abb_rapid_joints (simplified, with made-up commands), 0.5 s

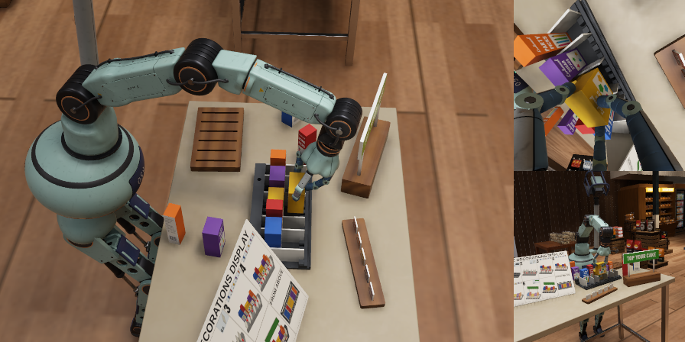R joints 15 50 50 -2 90 46, 557 -166 143, -30 0 -95, 47 -87 -15, 50, tips 0 -47 146, 4 2 145, -40 24 146. Torso joints 281. Base. Camera 537 -1206 1389, -7 65 -75, 100 7 -2
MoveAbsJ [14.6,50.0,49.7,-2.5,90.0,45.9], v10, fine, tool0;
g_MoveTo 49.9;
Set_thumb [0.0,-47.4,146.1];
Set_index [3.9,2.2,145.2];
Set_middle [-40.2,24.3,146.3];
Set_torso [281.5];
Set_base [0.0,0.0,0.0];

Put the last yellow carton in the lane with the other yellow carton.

MoveAbsJ [14.8,49.1,55.5,-2.2,84.3,45.8], v60, fine, tool0;
g_MoveTo 35.0;
Set_thumb [0.0,-38.3,144.7];
Set_index [-2.2,-0.8,141.8];
Set_middle [-29.2,14.4,144.3];
